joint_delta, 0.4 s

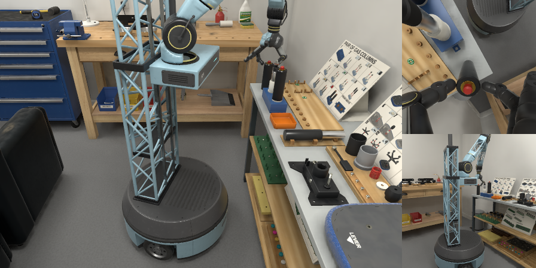R joints -20 37 39 119 -38 38 -78, 402 442 903, -1 -1 -100, -96 28 1, 53, tips 0 -39 164, 30 123 159, 0 37 164, -30 122 159. Torso joints 509. Base. Camera 493 -1124 1450, -24 80 -55, 96 29 1

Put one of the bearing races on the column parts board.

R578434560513560546431482t500509494i500502498m500489496r500503498
